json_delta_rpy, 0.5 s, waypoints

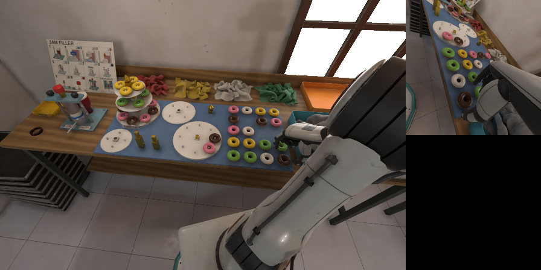R 367 -323 72, 0 0 -100, 92 38 0, 57, tips 21 13 177, 21 120 178, 9 61 105, -14 57 94, -30 56 84. Base. Camera 16 137 726, 63 -15 -76, -23 -97 0

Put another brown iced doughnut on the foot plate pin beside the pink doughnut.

{"arm": {"position": {"x": -0.6, "y": -1.7, "z": -27.2}, "rotation": {"roll": 0.0, "pitch": -0.1, "yaw": 0.1}, "grip": 0.27, "thumb": {"thumb_x": 0.0, "thumb_y": 14.7, "thumb_z": 0.0}, "index": {"index_x": 0.0, "index_y": -13.9, "index_z": 0.0}, "middle": {"middle_x": 0.0, "middle_y": 0.0, "middle_z": 0.1}, "little": {"little_x": -0.5, "little_y": 0.1, "little_z": -1.6}}, "base": {"forward": 0.0, "left": 0.2, "turn_left": 0.0}}
